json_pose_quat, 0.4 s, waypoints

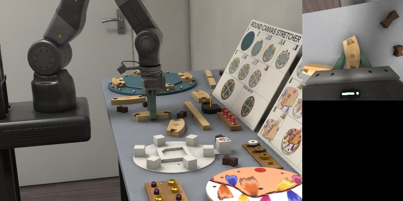R 366 -166 23, 0 0 -100, 5 100 0, 45. Base. Camera 161 -1666 488, 13 95 -27, 99 -15 -5
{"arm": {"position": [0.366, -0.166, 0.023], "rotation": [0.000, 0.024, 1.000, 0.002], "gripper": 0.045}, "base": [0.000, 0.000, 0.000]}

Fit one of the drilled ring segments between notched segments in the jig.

{"arm": {"position": [0.365, -0.152, 0.084], "rotation": [0.001, 0.013, 1.000, 0.000], "gripper": 0.035}}
